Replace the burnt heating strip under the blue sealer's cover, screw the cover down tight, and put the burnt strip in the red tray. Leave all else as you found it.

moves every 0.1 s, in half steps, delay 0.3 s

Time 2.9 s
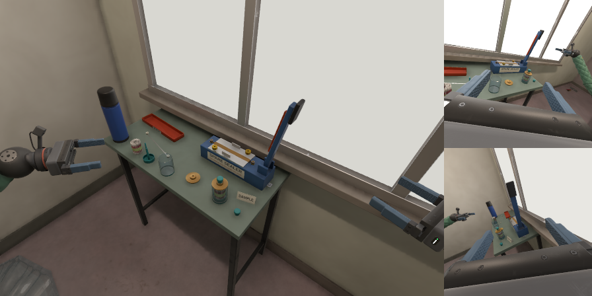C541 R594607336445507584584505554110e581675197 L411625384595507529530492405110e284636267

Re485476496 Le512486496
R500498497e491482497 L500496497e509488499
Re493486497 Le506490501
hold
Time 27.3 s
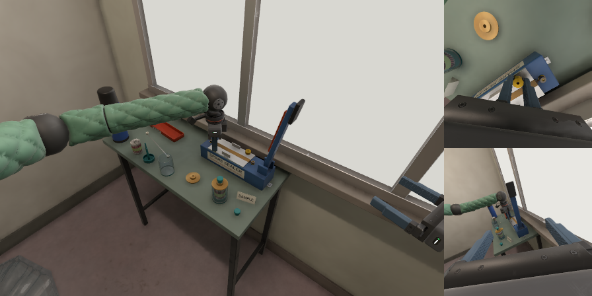C541 R594606336445507584584505554110e573665193 L494657429500600500484500599021e380602375

L500496500499386498500
L500496500500384497500
L500496500502384499500e523534484
L500494500500384500500
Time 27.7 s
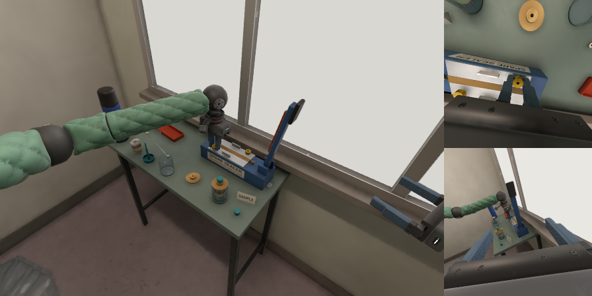C541 R594606336445507584584505554110e573665193 L494657429499600500416500554021e382609372

L500494500500382497500
L500494500502380499500
L498494501500382500500e531536478
L498492501500382497500
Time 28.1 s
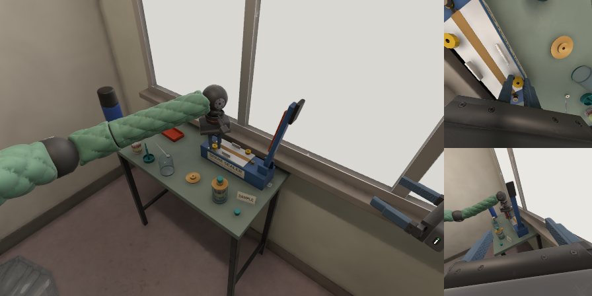C541 R594606336445507584584505554110e573665193 L494657429500600500404500471021e385617368

L499492498502382499500
L497492500500384500500e539538473
L499492498500382497500e542536473
L499492498502398499500e541532474
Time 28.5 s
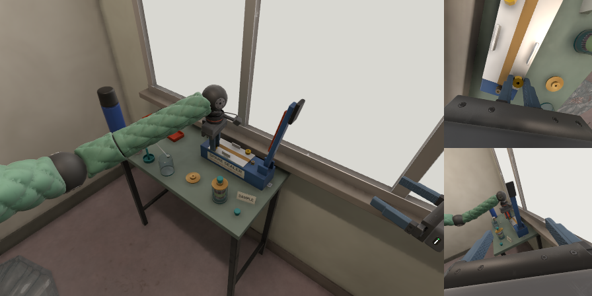C541 R594607336445507584584505554110e573665193 L494657429500600500461500408021e390626362

L499492498500440500500
hold
hold
L497492500500504500512
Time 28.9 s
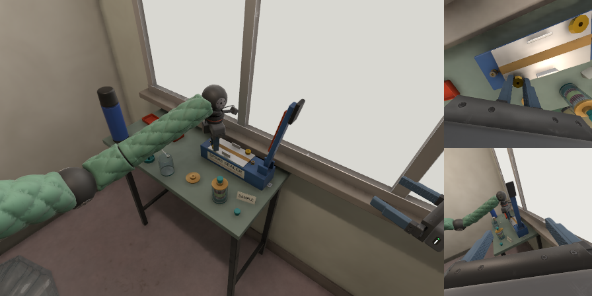C541 R594606336445507584584505554110e573665193 L494657430500600500538500407021e396634356

L497492500500516500500
L497492500500554500500
L497494500500594500500e477462530
L497500500500614500500
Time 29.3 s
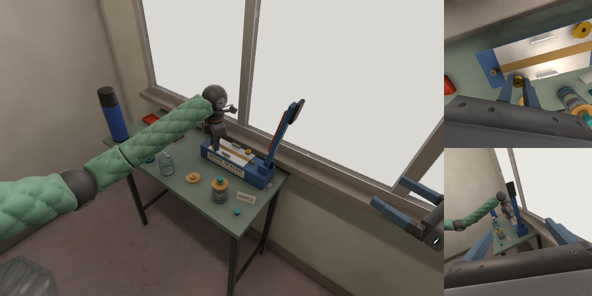C541 R594606336445507584584505554110e573665193 L494657430500600500540500408021e397635355

L497502500499616498500
L499500498499616498500e479456529
L497498500500618500500
L496498498500618500500
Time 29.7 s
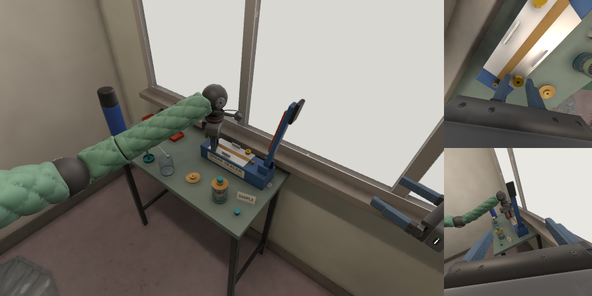C541 R594606336445507584584505554110e573665193 L494657430500600501480500402033e392628360

L498498497499618498500
L499496498499616498500e491458526
L499498498500616500500
L497496500500616500500
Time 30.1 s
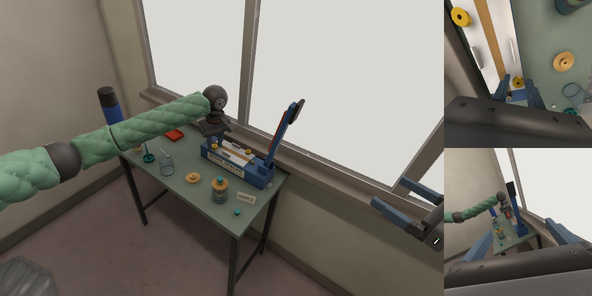C541 R594606336445507584584505554110e573665193 L494657429500600500407500463033e386620366

L497496500500612500500
L497496500499612498500
L499496498499612498500e501466516
L499498498500612500500
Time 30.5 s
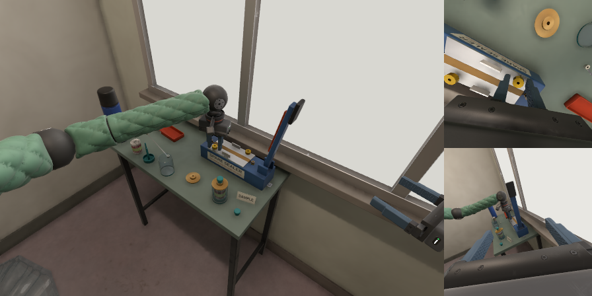C541 R594606336445507584584505554110e573665193 L494657430500600500411500546033e383611371

L497496500500612500500
L496498498500612500500
L497494500502612499500
L499496498502612499500e505472514
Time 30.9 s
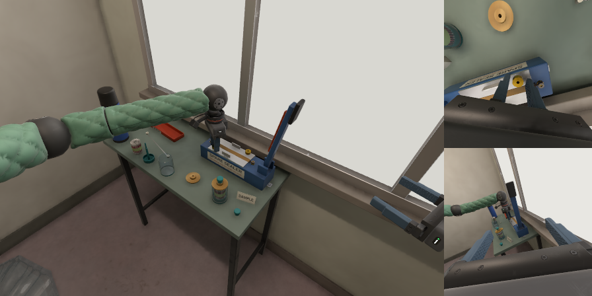C541 R594606336445507584584505554110e573665193 L495658429500600500475500597033e381604374

L499496498500612500500
L497496500500614500500
L497498500500614500500
L497498500500612500500e510476510
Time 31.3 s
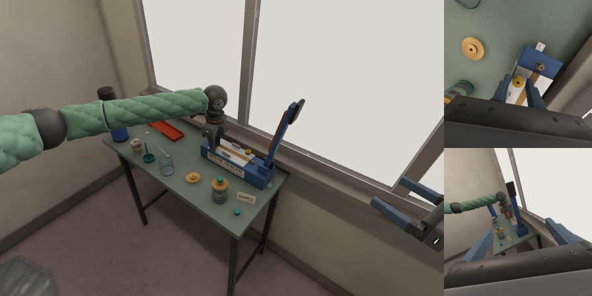C541 R594606336445507584584505554110e573665193 L494657430500600501555499583033e379598376

L499496498500612500500
L497494500500610500500
L498498497499612498500
L499496498499612498500
